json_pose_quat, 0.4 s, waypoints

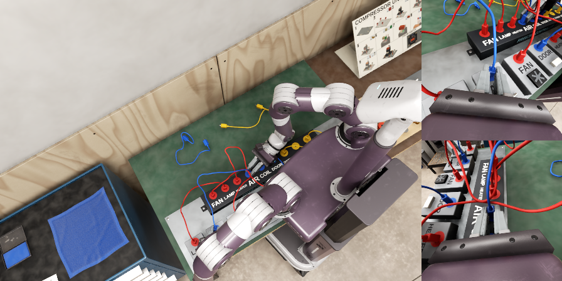R 257 151 62, 1 83 -56, 100 -1 1, 15. L 167 427 64, 54 -64 -55, -76 -65 -1, 15. Base. Camera -119 465 1554, 37 -17 -91, -64 -76 -12
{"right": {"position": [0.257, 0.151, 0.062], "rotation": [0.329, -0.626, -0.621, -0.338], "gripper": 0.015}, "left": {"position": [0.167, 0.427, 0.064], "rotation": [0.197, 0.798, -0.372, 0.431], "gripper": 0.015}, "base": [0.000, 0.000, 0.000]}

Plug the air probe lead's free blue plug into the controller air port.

{"right": {"position": [0.258, 0.152, 0.062], "rotation": [0.323, -0.629, -0.625, -0.331], "gripper": 0.011}, "left": {"position": [0.166, 0.424, 0.060], "rotation": [0.197, 0.803, -0.375, 0.419], "gripper": 0.000}}
